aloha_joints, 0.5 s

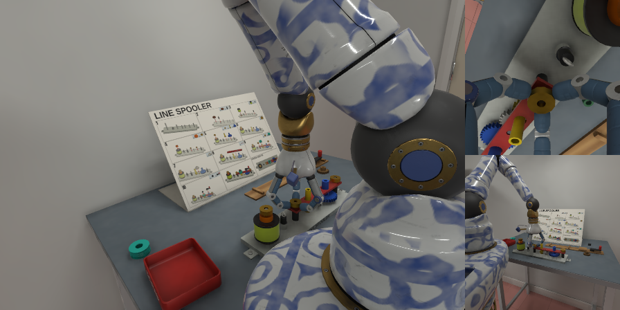R joints 1 36 -60 141 61 35 -90, 230 -235 848, 0 0 -100, 94 -35 0, 25, tips 0 -22 132, 17 10 131, -18 10 132. Torso joints 530. Base. Camera 110 297 1185, 43 -83 -35, -90 -43 -8
[0.011, 0.629, -1.046, 2.459, 1.064, 0.619, -1.576, 0.18, 0.000, -0.022, 0.132, 0.017, 0.010, 0.131, -0.018, 0.010, 0.132, 0.530, 0.000, 0.000, 0.000]

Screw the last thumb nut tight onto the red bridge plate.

[0.197, 0.495, -0.824, 2.459, 0.855, 0.482, -2.451, 0.19, 0.000, -0.021, 0.132, 0.018, 0.010, 0.131, -0.018, 0.011, 0.131, 0.531, 0.000, 0.000, 0.000]
